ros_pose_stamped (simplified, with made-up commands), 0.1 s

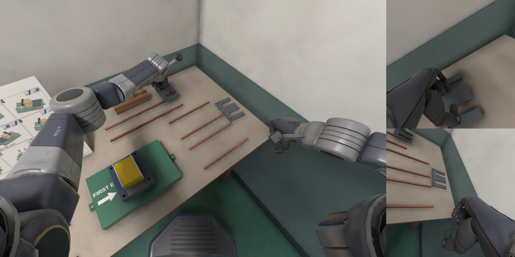R 382 -271 113, 0 0 -100, 100 0 0, 16, tips 17 25 107, 17 69 107, 7 44 74, -10 40 66, -21 39 59. L 739 134 31, 5 -22 -98, -83 -55 8, 27, tips 16 -18 106, 16 -76 107, 6 -44 75, -10 -40 66, -21 -40 60. Base. Head 0 55. Camera 105 -1 591, 57 0 -82, 0 -100 0
right_pose: {position: {x: 0.3818, y: -0.2707, z: 0.1132}, orientation: {x: 0.708, y: 0.706, z: 0.001, w: 0.001}}
right_gripper: {position: 0.0163}
right_thumb: {thumb_x: 0.0174, thumb_y: 0.0252, thumb_z: 0.1066}
right_index: {index_x: 0.0172, index_y: 0.0692, index_z: 0.1072}
right_middle: {middle_x: 0.0066, middle_y: 0.0438, middle_z: 0.0743}
right_ring: {ring_x: -0.0098, ring_y: 0.0399, ring_z: 0.0657}
right_little: {little_x: -0.0210, little_y: 0.0388, little_z: 0.0594}
left_pose: {position: {x: 0.7393, y: 0.1340, z: 0.0315}, orientation: {x: 0.877, y: -0.467, z: 0.072, w: 0.084}}
left_gripper: {position: 0.0274}
left_thumb: {thumb_x: 0.0164, thumb_y: -0.0175, thumb_z: 0.1063}
left_index: {index_x: 0.0164, index_y: -0.0763, index_z: 0.1073}
left_middle: {middle_x: 0.0063, middle_y: -0.0436, middle_z: 0.0745}
left_ring: {ring_x: -0.0101, ring_y: -0.0400, ring_z: 0.0660}
left_little: {little_x: -0.0212, little_y: -0.0396, little_z: 0.0596}
base: {forward: 0.0000, left: 0.0000, turn_left: 0.000}
head: {pan: -0.001, tilt: 0.961}

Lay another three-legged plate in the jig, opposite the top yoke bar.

right_pose: {position: {x: 0.3821, y: -0.2707, z: 0.1130}, orientation: {x: 0.708, y: 0.706, z: 0.000, w: 0.001}}
right_gripper: {position: 0.0164}
right_thumb: {thumb_x: 0.0174, thumb_y: 0.0251, thumb_z: 0.1066}
right_middle: {middle_x: 0.0066, middle_y: 0.0439, middle_z: 0.0736}
right_ring: {ring_x: -0.0098, ring_y: 0.0400, ring_z: 0.0653}
right_little: {little_x: -0.0207, little_y: 0.0388, little_z: 0.0594}
left_pose: {position: {x: 0.7396, y: 0.1345, z: 0.0106}, orientation: {x: 0.878, y: -0.467, z: 0.070, w: 0.080}}
left_gripper: {position: 0.0278}
left_thumb: {thumb_x: 0.0163, thumb_y: -0.0173, thumb_z: 0.1062}
left_index: {index_x: 0.0164, index_y: -0.0764, index_z: 0.1073}
left_middle: {middle_x: 0.0063, middle_y: -0.0431, middle_z: 0.0743}
left_ring: {ring_x: -0.0101, ring_y: -0.0400, ring_z: 0.0661}
left_little: {little_x: -0.0209, little_y: -0.0396, little_z: 0.0597}
